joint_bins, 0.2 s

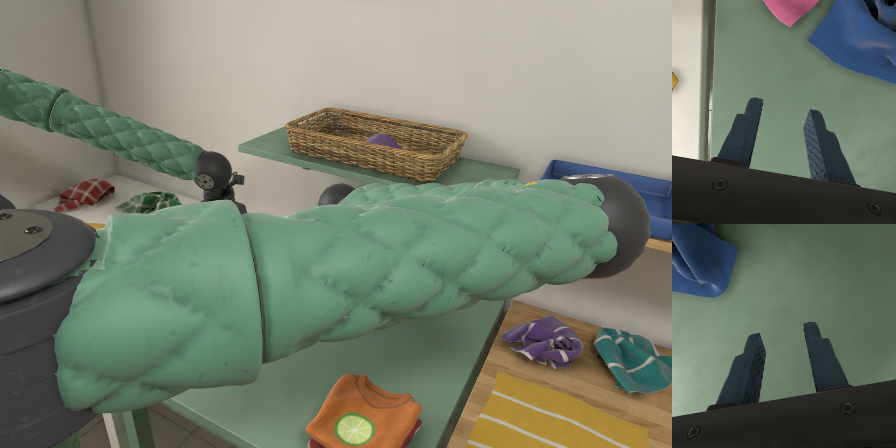R joints 88 38 -109 105 -111 62 60, 785 -112 940, 24 8 -97, 24 -97 -2, 34. L joints 89 45 -111 107 70 -63 64, 779 192 940, 23 -2 -97, -9 -100 0, 37. Torso joints 797. Base. Camera -31 -546 1558, 77 43 -46, 50 -87 3

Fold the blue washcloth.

127 128 129 123 137 119 92 74 129 127 125 127 126 135 121 85 129 128 128 128
